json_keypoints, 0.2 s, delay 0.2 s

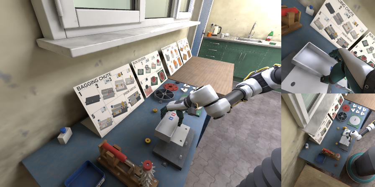R 309 -424 113, 1 0 -100, 76 -64 1, 72, tips 13 4 125, 21 90 126, 4 91 125, -13 92 121, -27 91 108. Base. Camera 535 22 586, -11 -83 -55, -99 11 4
{"arm": {"points": [308.4, -423.6, 233.4, 274.0, -394.4, 113.2, 344.1, -453.5, 113.7], "thumb": [13.3, 4.0, 124.7], "index": [21.4, 90.3, 125.8], "middle": [4.2, 91.2, 125.4], "ring": [-12.6, 91.5, 121.3], "little": [-27.0, 91.3, 108.4]}, "base": [0.0, 0.0, 0.000]}

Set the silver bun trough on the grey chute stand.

{"arm": {"points": [314.0, -383.4, 212.1, 285.6, -358.6, 91.9, 343.8, -408.6, 92.3], "thumb": [14.9, 50.0, 115.7], "index": [20.7, 65.3, 123.9], "middle": [3.8, 78.9, 124.4], "ring": [-11.8, 84.8, 121.4], "little": [-25.7, 89.8, 108.9]}, "base": [0.1, 0.0, 0.000]}
